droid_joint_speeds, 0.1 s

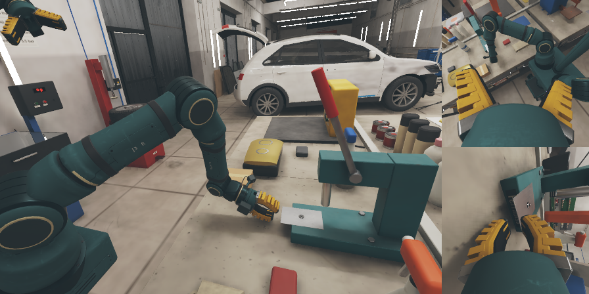R joints 35 50 2 106 61 -73 74, 452 -570 927, -1 -90 -43, -9 -43 90, 21. L joints -27 2 -4 84 33 98 79, 355 43 1515, -28 -72 -63, -80 54 -26, 87. Torso joints 190. Camera -116 -640 1405, 86 34 -39, 32 -94 -10

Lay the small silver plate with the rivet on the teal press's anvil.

[0.15, -0.20, 0.24, 0.10, 0.07, 0.10, 0.97, 1.00, 0.00, 0.00, 0.00, 0.00, 0.00, 0.00, 0.00, 0.00, 0.000]
